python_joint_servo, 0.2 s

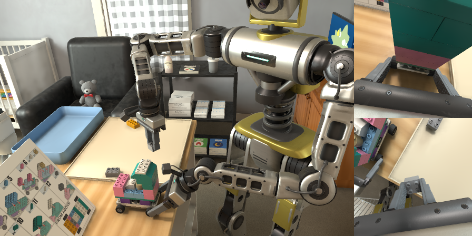R joints 81 64 -100 124 -103 78 64, 343 -241 132, 0 0 -100, -3 -100 0, 30. L joints 22 9 -60 88 13 -43 14, 437 -107 22, 51 -57 -64, -75 -66 0, 89. Torso joints 481. Base. Camera 787 502 686, -53 -71 -47, -78 62 -6
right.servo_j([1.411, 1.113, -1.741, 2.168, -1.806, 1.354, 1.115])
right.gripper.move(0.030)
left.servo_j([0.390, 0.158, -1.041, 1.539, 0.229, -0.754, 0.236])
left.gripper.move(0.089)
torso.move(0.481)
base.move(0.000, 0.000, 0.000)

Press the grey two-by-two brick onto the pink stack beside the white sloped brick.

right.servo_j([1.458, 1.006, -1.671, 2.030, -1.710, 1.423, 1.258])
right.gripper.move(0.000)
left.servo_j([0.392, 0.155, -1.041, 1.531, 0.233, -0.752, 0.234])
left.gripper.move(0.070)
